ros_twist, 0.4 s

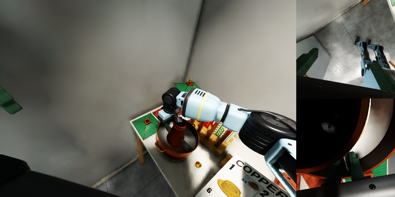R 533 -17 126, 0 0 -100, -71 70 0, 17. L 240 399 466, 0 0 -100, 0 -100 0, 110. Base. Camera 145 17 615, 77 16 -62, 20 -98 0

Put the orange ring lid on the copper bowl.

right_twist: {linear: {x: 0.000, y: 0.000, z: 0.021}, angular: {x: 0.00, y: 0.00, z: 0.00}}
right_gripper: {position: 0.018}
left_twist: {linear: {x: 0.000, y: 0.000, z: 0.000}, angular: {x: 0.00, y: 0.00, z: 0.00}}
left_gripper: {position: 0.110}
cmd_vel: {linear: {x: 0.000, y: 0.000}, angular: {z: 0.000}}
